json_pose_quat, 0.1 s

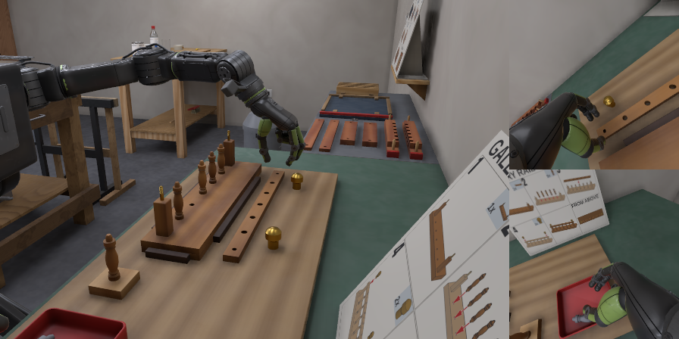R 487 -470 952, 25 68 -69, 72 -61 -33, 34, tips 15 22 124, 23 71 126, 6 71 126, -10 40 66, -21 39 59. L 685 161 929, 0 0 -100, -99 11 0, 36, tips 15 -21 124, 24 -72 125, 7 -73 125, -10 -40 66, -21 -39 60. Base. Camera 763 -737 1243, -14 92 -36, 99 15 0
{"right": {"position": [0.487, -0.470, 0.952], "rotation": [0.293, -0.858, -0.334, -0.259], "gripper": 0.034, "thumb": [0.015, 0.022, 0.124], "index": [0.023, 0.071, 0.126], "middle": [0.006, 0.071, 0.126], "ring": [-0.010, 0.040, 0.066], "little": [-0.021, 0.039, 0.059]}, "left": {"position": [0.685, 0.161, 0.929], "rotation": [0.002, -0.666, 0.746, -0.001], "gripper": 0.036, "thumb": [0.015, -0.021, 0.124], "index": [0.024, -0.072, 0.125], "middle": [0.007, -0.073, 0.125], "ring": [-0.010, -0.040, 0.066], "little": [-0.021, -0.039, 0.060]}, "base": [0.000, 0.000, 0.000]}

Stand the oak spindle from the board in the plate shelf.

{"right": {"position": [0.484, -0.467, 0.975], "rotation": [0.254, -0.856, -0.390, -0.226], "thumb": [0.014, 0.022, 0.124], "index": [0.024, 0.071, 0.126], "middle": [0.006, 0.072, 0.126]}, "left": {"position": [0.685, 0.162, 0.929], "little": [-0.022, -0.039, 0.060]}}
